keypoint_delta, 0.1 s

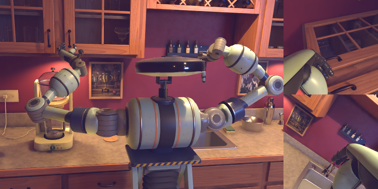R 305 267 1484, -5 96 29, -18 -30 94, 96, tips 15 -12 123, 21 106 124, 4 106 125, -13 107 122. L -401 167 1676, 1 -44 90, 100 1 0, 42, tips 15 -19 124, 21 -75 125, 4 -75 125, -12 -76 122. Camera 1709, 1 25 97, 100 -4 0

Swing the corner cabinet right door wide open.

R500500499500499500500499500 L499496506495500500504500500t500497500i500503500m500503500r500503500
